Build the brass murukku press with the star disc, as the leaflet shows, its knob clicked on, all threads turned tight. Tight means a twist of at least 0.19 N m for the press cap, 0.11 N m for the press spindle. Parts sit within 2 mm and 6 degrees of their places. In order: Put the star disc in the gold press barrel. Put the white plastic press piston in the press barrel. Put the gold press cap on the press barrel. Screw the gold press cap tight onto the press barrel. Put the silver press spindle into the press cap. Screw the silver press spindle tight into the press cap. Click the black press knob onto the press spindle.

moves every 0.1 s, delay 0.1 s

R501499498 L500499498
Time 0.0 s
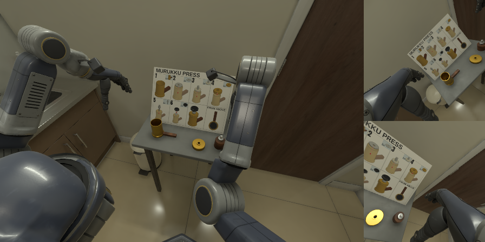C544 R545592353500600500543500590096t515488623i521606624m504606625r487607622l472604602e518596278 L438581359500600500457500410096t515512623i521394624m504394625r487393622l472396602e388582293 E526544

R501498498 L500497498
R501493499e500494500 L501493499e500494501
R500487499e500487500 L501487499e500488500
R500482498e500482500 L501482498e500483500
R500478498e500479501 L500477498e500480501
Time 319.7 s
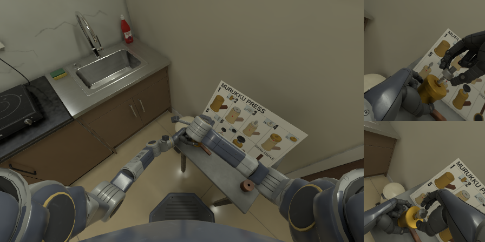C557 R518660336500600499522501598036t515522624i524572625m506572625r490541562l478540555e574628265 L516683336595525484483500401034t516487625i515421625m506455563r490457556l478458551e436634258 E500557

R500500499500450500500r500500502
R500500499500450500500r500500502l500500502e550468509
R500499499500451501500
R501499499500453501500r500500502
R501499500500457500500r500499501l500501501
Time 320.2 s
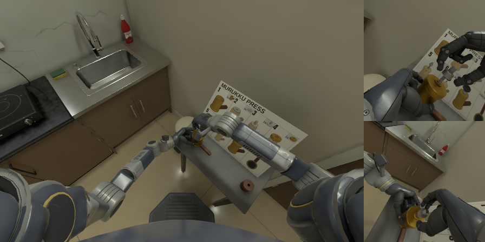C557 R517661335500600500435500576036t515521624i524572625m506572625r490541565l479538559e598611270 L516683336595526484483500401034t516487625i515421625m506455563r490457556l478458551e436634258 E500557

R500498501500459500500r500499501
R500498501499459501500
R499498502500459501500
R498498501500457501500
R498498500500453500500
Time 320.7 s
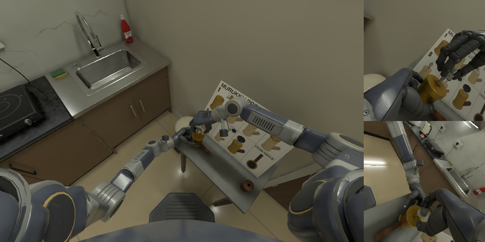C557 R518660336501600500400501509036t515521624i524572625m506572625r490540566l478539559e600597285 L516683336595526484483500401034t516487625i515421625m506455563r490457556l478458551e436634257 E500557

R498498499500450500500
R498499499500449501500
R498499500500449501500e461487538
R499499499500449500500
R499499499500449499500e455484532
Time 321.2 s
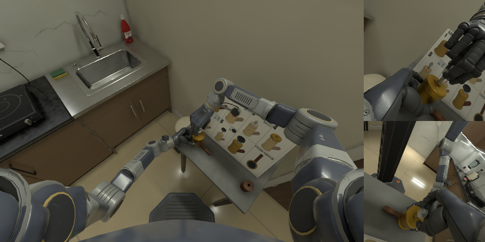C557 R518660336500600500435500424036t515521624i524572625m506572625r490540566l478539559e581591304 L516683336595525484483500401034t516487625i515421625m506455563r490457556l478458551e436634257 E500557

R499500499500449500500
R499499499500450500500t500505500i500496500m500495500e457486520
R500499499501456500500
R500500499501463500500t500505500i500496500m500495500
R500500499500471500500t500505500i500496500m500495500
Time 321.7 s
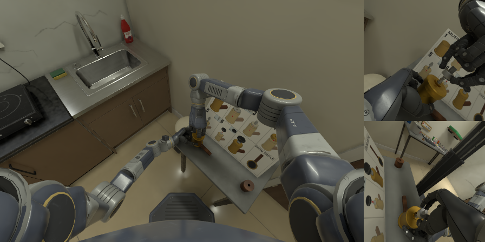C557 R518660336500600500515500401027t515526624i524568625m506567625r490540566l478539559e562585313 L516682336595525484483500401034t516487625i515421625m506455563r490457556l478458551e436634257 E500557

R500499499500479499500t500505500i500496500m500495500e485493505
R500500499500489499500i500496500m500495500
Rt500499500i500496500m500501500
R500500499t500501499i499500500m500499499
Rt500508498i499498499m500496498r500500499l501500499
Rt501515496i499495498m500493497r500500497l501500497
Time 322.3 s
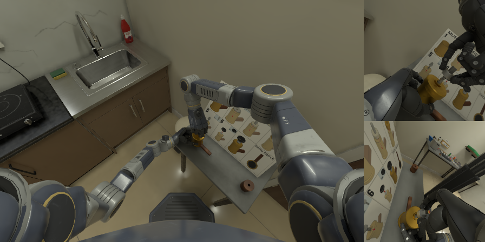C557 R518660336500600500534500406021t515529624i523565625m506565625r490540566l479539559e558583315 L516682336595525484483500401034t516487625i515421625m506455563r490457556l478458551e436634257 E500557

Rt501513497m500493498
R500499499500502500500r500500497
R500499499500509500500r500500497l501500498
R500500499500518500500l501500498
R500500499500527500500r500500497l500500498
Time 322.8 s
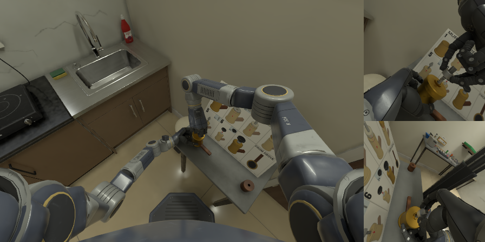C557 R518660336501600500521500402019t515530624i523564625m506564625r490540561l479539555e560585314 L516682336595525484483500401034t516487625i515421625m506455563r490457556l478458551e436634257 E500557

R501500499501535500500r500500497l500500498e524507492
R501500499501543500500
R501500499500549501500r500501497l500501498e539512483
R501501499500551501500t502513496m500493497
R501501499500551500500t502515496i499494499m500492497e543514471
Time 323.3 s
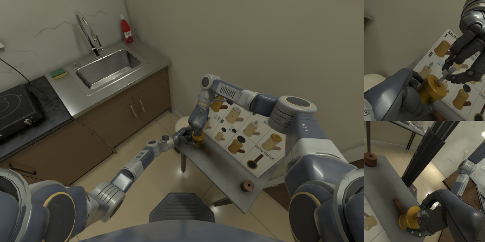C557 R518660336500600500443500418019t515530624i523564625m506564625r491540558l479540552e579591306 L516683336595525484483500401034t516487625i515421625m506455563r490457556l478458551e436634257 E500557

R501501499500551500500t502516495i499493498m500491497r499501499l500501499
R501501498501551500500e539513464
R500501498501551500500r499501499l500501499
R500501499500551500500m499490496r500502499
R501501499500547500500
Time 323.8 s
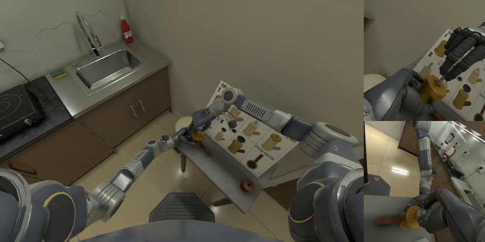C557 R518661336500600499400500500019t515531624i524564625m507564625r490542556l478541551e598597287 L516683336595526484483500401034t516487625i515421625m506455563r490457556l478458551e436634257 E500557

R501501498500544499500t502513496i499494498m499492497e513513470
R500501498500542499500
R499501498500541500500t502514496i499493498m500491497e497525473
R499501498501542500500t502515495i499492498
R500501498500545499500
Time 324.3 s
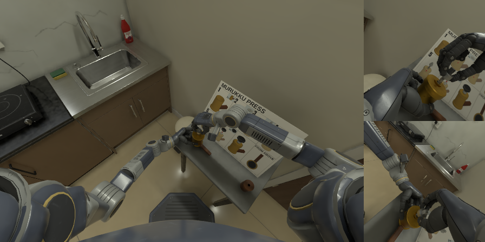C557 R518661336499600500430500571019t515531624i524564625m506564625r490543556l478542551e599609271 L516682336595525484483500401034t516487625i515421625m506455563r490457556l478458551e436634257 E500557

R499501499500548499500
R499501500500550499500
R500501499500551499500
R500501499500550499500e450523500
R500501498500548499500
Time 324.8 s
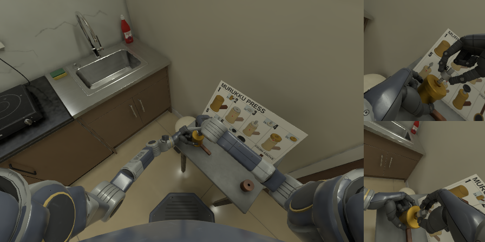C557 R518661336499600500514500599019t515530624i524564625m506563625r490543556l478542551e575629262 L516682337595525484483500401034t516487625i515420625m506455563r490457556l478458551e436634258 E500557

R500501498500543499500e469502526
R500500499500538499500t501514496i499495498m499493497
R500500499500531499500t501512497i499495499m500494498
R500500499500523500500t500509498i499497499m500495498
R500500499500513500500t500504499i500499500m500498499
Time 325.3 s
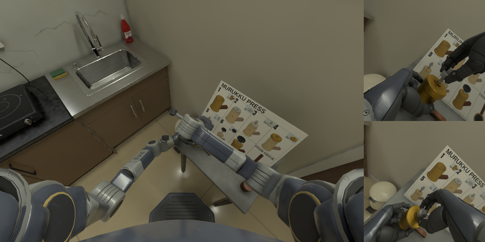C557 R518662336500600500571500570019t516530624i524564625m506563625r490543556l478542551e562628273 L516682336595525484483500401034t516487625i515420625m506455563r490457556l478458551e436634257 E500557

Rt500499500i500501500m500501500
R501500499500499500500t500498500i500502500m500502500
R501500499500497500500t500497500i500503500m500503500
R500500499500492500500t500497500i500504500m500504500
R500500499500484500500t500494500i500506500m500507500r500498503l501498502 Lt501474495
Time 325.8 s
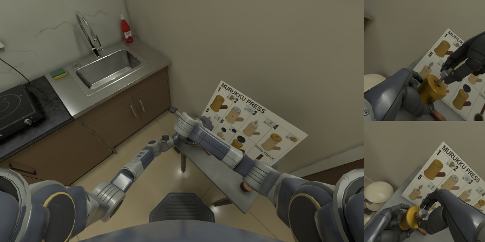C557 R518662336500600500570500571026t515526624i524567625m506567625r490543556l478542551e562628273 L516682336595525484483500401034t516487625i515420625m506455563r490457556l478458551e436634257 E500557

R500499498500475500500t500495500r500498507l501498506e517503482
R500499498500467500500r500500505
R500500499500460500500r500500503l500499503e523503470
R500500499500455501500r500500502l500500502e530497475
R500499500500452500500l500500502
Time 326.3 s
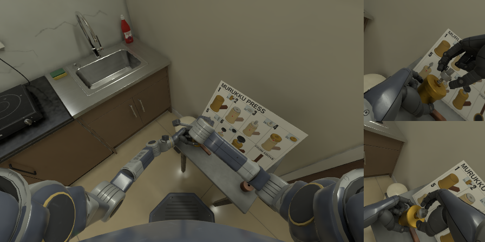C557 R517662336500600500512500599036t515521624i524572625m506572625r490541562l479539557e574629260 L516682337595525484483500401034t515487625i515420625m506455563r490457556l478458551e436634258 E500557

R501499500500451500500r500500502e549476504
R501500499500451500500r500500502l500500502
R502500499499451500500
R501499499499453501500r500500502
R501498500500455501500r500499501
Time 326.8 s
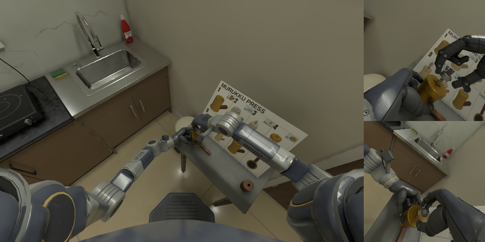C557 R518662335501600499429501570036t515521624i524572625m506572625r490541565l478539559e598611270 L516683337595525484483500401034t515487625i515420625m506455563r490457556l478458551e436634258 E500557

R500499501500456501500r500499501
R500498502500457500500
R499497502500456500500
R498498501500453501500
R498498500500450501500
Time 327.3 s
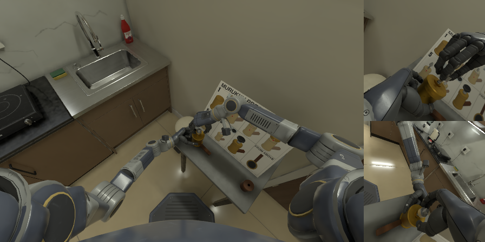C557 R518662336501600500400501495036t515521624i524572625m506572625r490540566l478539559e597599287 L516683336595525484483500401034t515487625i515420625m506455563r490457556l478458551e436634257 E500557

R499498499500449501500
R498499499500449500500e463486539
R498499499500450500500
R499499499500450500500e456483533
R500499499500450500500
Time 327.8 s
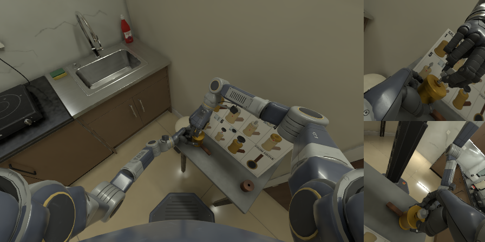C557 R518662336500600500446500416036t515521624i524572625m506572625r490540566l478539559e577592306 L516683336595525484483500401034t515487625i515420625m506455563r490457556l478458551e436634257 E500557

R499499499500451500500t500505500i500496500m500495500
R499500499500456500500e463488516
R500500499501463500500t500505500m500495500
R501499499501471499500t500504500i500496500m500495500
R500499499500479499500t500504500i500496500m500495500
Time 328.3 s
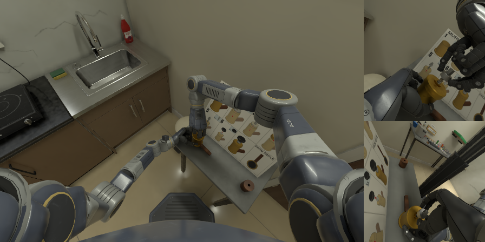C557 R518662336500600500519500402026t515527624i524567625m506566625r490540566l478539559e561586313 L516682336595525484483500401034t515487625i515420625m506455563r490457556l478458551e436634257 E500557

R500499499500489500500t500504500m500495500
R500500499t499502500i500496500m500499500
Rt499499500i500496501
Ri500496500
Rt500506498i499499499m500496498
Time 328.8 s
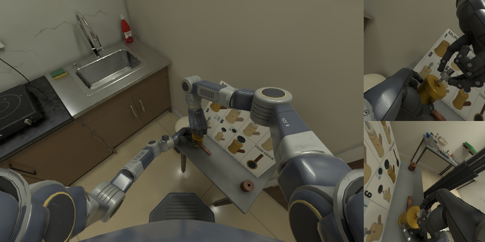C557 R518662336500600500529500404021t515528625i524563626m506564625r490540566l478539559e559586314 L516682336595525484483500401034t515487625i515420625m506455563r490457556l478458551e436634257 E500557

Rt501513497i499496498m500493498r500500497l501500498
R500500499500502500500t501514497m500493498
R500499499500509500500t501512497i499495498r500500497l501501497
R500500499500518500500r500500497l501500497e508502498
R500500499500527500500m499493497r500500497
R500500499500535500500t501513497r500500497l500500498
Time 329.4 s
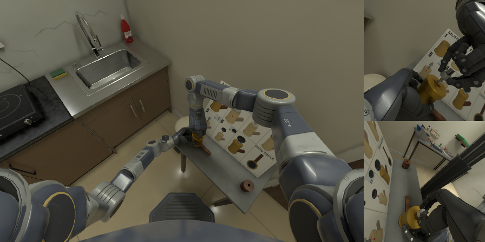C557 R518662336500600500504500400019t515530624i524563625m506564626r490540561l479539556e563587313 L516682336595525484483500401034t515487625i515420625m506455563r490457556l478458551e436634257 E500557

R500500499501542500500m499492497r500500497l500500498e532511487
R500500499501548500500t501513496m500492497l500500498
R501500499500550500500t501514496i499494499r500501497l500501498e542514475
R501501499500550500500l500501498 Lt503474495
R501501499500551500500t501515495i499493498m500491496e540514466
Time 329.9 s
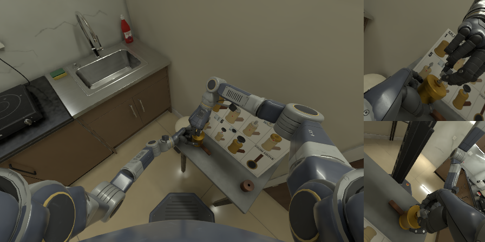C557 R518662336501600500426500433019t515530624i524563625m506564625r491541557l479540552e583594301 L516683336595525484483500401034t515487625i515420625m506455563r490457556l478458551e436634257 E500557

R501501499500551500500t501516495i499492497m500490496r499501499l500501499
R501501499500550500500l500501499e532512462
R501501499501549500500r499501499
R501501499501546499500r500502499
R501501498500542499500
